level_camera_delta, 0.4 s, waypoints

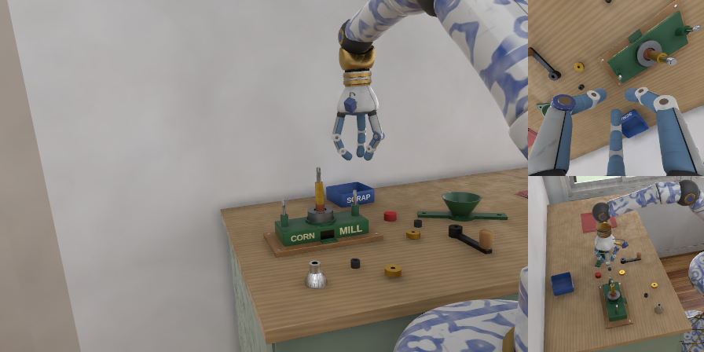R 200 179 893, 0 100 0, -62 0 79, 31, tips 0 -24 146, 20 12 146, -20 12 146. Base. Camera 369, -2 23 97, 100 8 0

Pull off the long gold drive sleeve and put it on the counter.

R415488482500443500494t500500501i499499501m501498500 B500500500
